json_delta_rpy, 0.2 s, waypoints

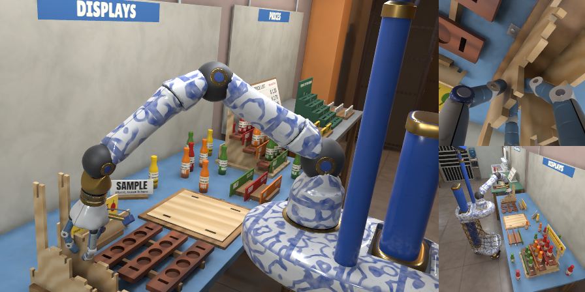R 515 368 127, 21 0 -98, 0 100 0, 20, tips 0 -16 147, 16 9 146, -17 9 146. Base. Camera -145 1007 715, 42 -85 -32, -88 -47 9

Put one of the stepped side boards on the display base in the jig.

{"arm": {"grip": 0.09, "thumb": {"thumb_x": 0.0, "thumb_y": 5.0, "thumb_z": 0.0}, "index": {"index_x": -4.0, "index_y": -2.0, "index_z": 0.0}, "middle": {"middle_x": 4.0, "middle_y": -2.0, "middle_z": 0.0}}, "base": {"forward": 0.0, "left": 0.1, "turn_left": 0.0}}
